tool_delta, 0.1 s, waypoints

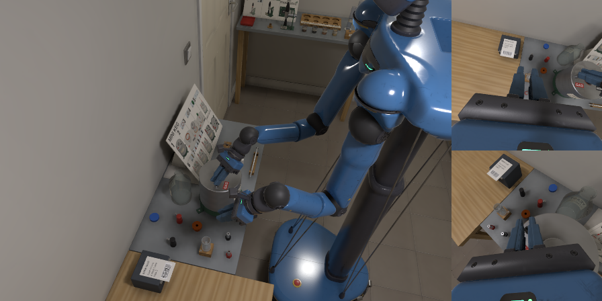R -15 1124 888, -56 71 -42, -60 0 80, 12. L 11 993 642, -69 71 15, 21 0 98, 15. Base. Camera 1355, 2 73 68, 100 -2 0

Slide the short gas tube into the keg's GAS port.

R498500502499500501488 L500500500 B500500500
